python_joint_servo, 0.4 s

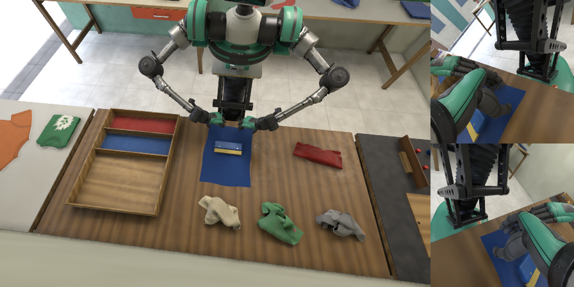R joints 53 49 -76 106 99 -72 -77, 310 -96 44, -6 -1 -100, -57 82 3, 45, tips 15 17 124, 21 77 126, 4 77 126, -13 78 122, -27 79 109. L joints 70 51 -96 106 109 -63 -81, 318 103 44, -5 1 -100, 57 82 -2, 45, tips 15 -17 124, 21 -77 125, 4 -76 125, -12 -78 121, -28 -80 109. Torso joints 313. Base. Camera 931 -22 962, -47 -5 -88, -12 99 1
right.servo_j([0.932, 0.859, -1.333, 1.853, 1.734, -1.255, -1.344])
right.gripper.move(0.045)
right.move_thumb(0.015, 0.017, 0.124)
right.move_index(0.021, 0.077, 0.126)
right.move_middle(0.004, 0.077, 0.126)
right.move_ring(-0.013, 0.078, 0.122)
right.move_little(-0.027, 0.079, 0.109)
left.servo_j([1.222, 0.886, -1.668, 1.843, 1.900, -1.096, -1.415])
left.gripper.move(0.045)
left.move_thumb(0.015, -0.017, 0.124)
left.move_index(0.021, -0.077, 0.125)
left.move_middle(0.004, -0.076, 0.125)
left.move_ring(-0.012, -0.078, 0.121)
left.move_little(-0.028, -0.080, 0.109)
torso.move(0.313)
base.move(0.000, 0.000, 0.000)

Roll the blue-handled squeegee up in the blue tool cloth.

right.servo_j([0.930, 0.855, -1.334, 1.844, 1.733, -1.256, -1.353])
left.servo_j([1.218, 0.883, -1.669, 1.839, 1.898, -1.092, -1.414])
left.move_thumb(0.015, -0.016, 0.124)
left.move_index(0.021, -0.076, 0.125)
